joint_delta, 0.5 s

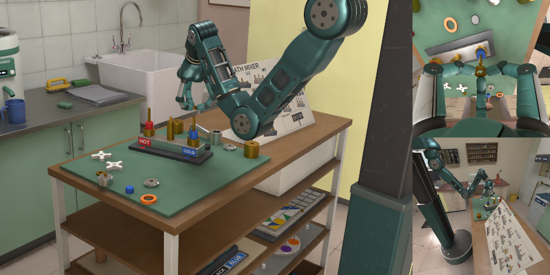R joints -4 28 119 -21 -109 -162, 506 -5 168, 0 0 -100, -89 45 0, 18, tips 0 -21 136, 16 9 136, -11 6 136. Torso joints 732. Base. Camera -417 900 568, 65 -68 -35, -71 -70 4

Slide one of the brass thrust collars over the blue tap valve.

R503468488510544519485t500508495i489495493m508496494 B500500500
